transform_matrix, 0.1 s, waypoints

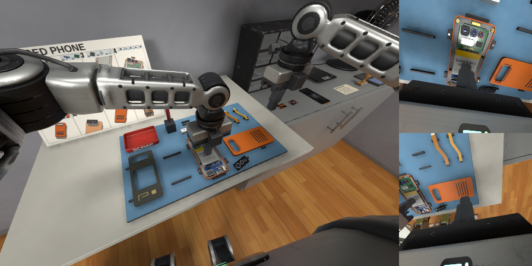R 408 -328 140, 0 0 -100, 16 -99 0, 0. L 366 -113 39, 0 0 -100, 15 -99 0, 0. Base. Head -15 47. Camera 117 -20 409, 65 -17 -74, -26 -97 0
right matrix: 0.987 0.158 -0.001 0.408 0.158 -0.987 0.000 -0.328 -0.001 0.000 -1.000 0.140; gripper: 0.000
left matrix: 0.988 0.153 0.000 0.366 0.153 -0.988 -0.001 -0.113 0.000 0.001 -1.000 0.039; gripper: 0.000
base: 0.000 0.000 0.000
head: -0.260 0.828

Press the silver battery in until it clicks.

right matrix: 0.987 0.159 0.004 0.408 0.159 -0.987 -0.001 -0.328 0.004 0.002 -1.000 0.141
left matrix: 0.988 0.153 0.001 0.366 0.153 -0.988 0.000 -0.113 0.001 0.000 -1.000 0.022
head: -0.262 0.828
